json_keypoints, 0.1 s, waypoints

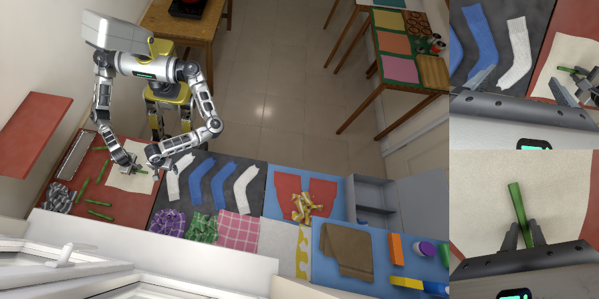R 472 -54 797, 0 0 -100, 100 0 0, 26. L 486 166 947, 0 0 -100, 0 -100 0, 110. Base. Camera 809 515 1980, -43 -7 -90, -19 98 2
{"right": {"points": [472.0, -53.4, 917.1, 449.2, -53.7, 797.0, 495.2, -53.6, 797.1]}, "left": {"points": [486.3, 166.1, 1067.3, 486.3, 101.1, 947.3, 486.1, 231.1, 947.3]}, "base": [0.0, 0.0, 0.000]}

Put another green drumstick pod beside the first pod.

{"right": {"points": [471.8, -53.5, 923.0, 449.2, -53.7, 803.0, 495.2, -53.6, 803.1]}}
